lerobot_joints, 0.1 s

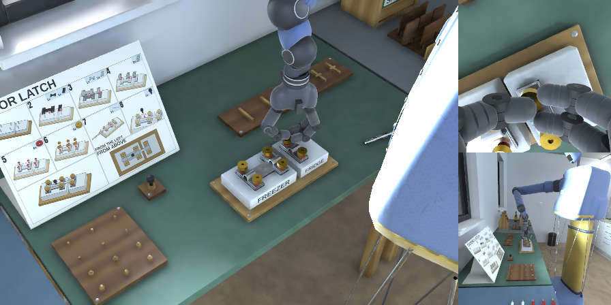R joints 81 49 -120 127 -62 -27 -58, 475 -249 75, 0 1 -100, -75 -66 -1, 0, tips 0 -10 156, 15 11 158, -15 10 160. Torso joints 878. Base. Camera 48 766 1111, 36 -61 -71, -86 -52 1
{"j1.pos": 80.6, "j2.pos": 48.7, "j3.pos": -120.4, "j4.pos": 127.1, "j5.pos": -61.8, "j6.pos": -27.0, "j7.pos": -58.5, "grip.pos": 0, "thumb_x.pos": 0.0, "thumb_y.pos": -9.9, "thumb_z.pos": 155.8, "index_x.pos": 15.2, "index_y.pos": 11.3, "index_z.pos": 158.5, "middle_x.pos": -15.2, "middle_y.pos": 10.0, "middle_z.pos": 159.7, "t1.pos": 877.8, "forward.pos": 0.0, "left.pos": 0.0, "turn_left.pos": 0.0}

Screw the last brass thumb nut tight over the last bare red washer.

{"j1.pos": 80.7, "j2.pos": 48.6, "j3.pos": -120.4, "j4.pos": 127.0, "j5.pos": -61.8, "j6.pos": -26.9, "j7.pos": -58.4, "grip.pos": 13, "thumb_x.pos": 0.0, "thumb_y.pos": -22.9, "thumb_z.pos": 159.8, "index_x.pos": 15.2, "index_y.pos": 21.4, "index_z.pos": 160.5, "middle_x.pos": -15.2, "middle_y.pos": 21.0, "middle_z.pos": 160.7, "t1.pos": 877.8, "forward.pos": 0.0, "left.pos": 0.0, "turn_left.pos": 0.0}
